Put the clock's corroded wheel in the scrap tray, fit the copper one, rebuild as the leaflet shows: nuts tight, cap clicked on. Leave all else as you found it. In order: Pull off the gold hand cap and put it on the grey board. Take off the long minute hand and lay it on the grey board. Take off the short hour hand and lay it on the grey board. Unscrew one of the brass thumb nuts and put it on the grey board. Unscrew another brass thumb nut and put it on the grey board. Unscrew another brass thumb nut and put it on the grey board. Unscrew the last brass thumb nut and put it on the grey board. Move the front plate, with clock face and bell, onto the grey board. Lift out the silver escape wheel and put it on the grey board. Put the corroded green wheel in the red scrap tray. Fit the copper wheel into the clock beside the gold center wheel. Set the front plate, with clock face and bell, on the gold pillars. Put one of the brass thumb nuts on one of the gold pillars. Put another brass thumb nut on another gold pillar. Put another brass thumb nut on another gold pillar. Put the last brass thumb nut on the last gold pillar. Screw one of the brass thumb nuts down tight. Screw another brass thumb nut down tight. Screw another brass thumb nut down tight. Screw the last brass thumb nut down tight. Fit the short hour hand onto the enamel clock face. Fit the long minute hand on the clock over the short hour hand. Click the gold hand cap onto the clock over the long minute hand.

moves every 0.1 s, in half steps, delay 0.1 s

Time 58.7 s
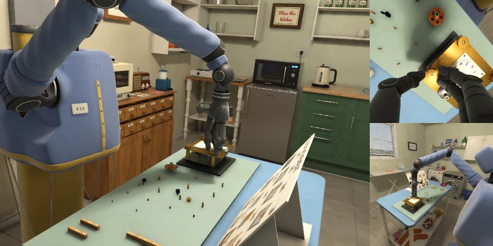C515 R536586507500600501487499599027t500475676i515524678m485524678e448465447

R498498504499598498500
R498498504499598498500e511532479
R498498504498598501500
R500498504498600501500
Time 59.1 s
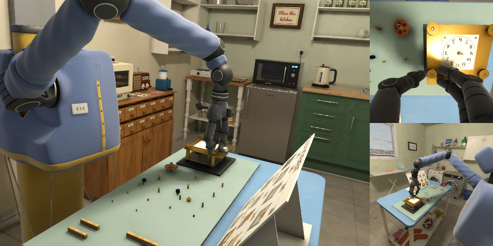C515 R535586508501600500565499576027t500475676i515524678m485524678e451473441

R499500503500600500500e513532483
R498500504500600500500
R498502504500598500500t500504500i500495500m500495500
R499504506498598501500e514532489
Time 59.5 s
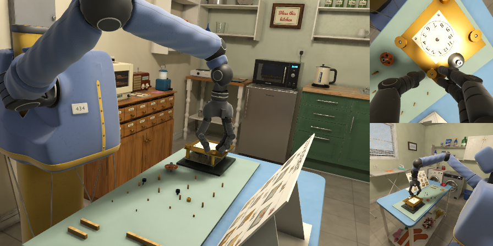C515 R535586508501600501598499520027t500475676i515524678m485524678e452478438

R500502504498584501500t500504500i500495500m500495500
R500500504499546498500t500504500i500495500m500495500
Rt500504500i500495500m500495500
R499498503500500500500t500499500i500495500m500495500
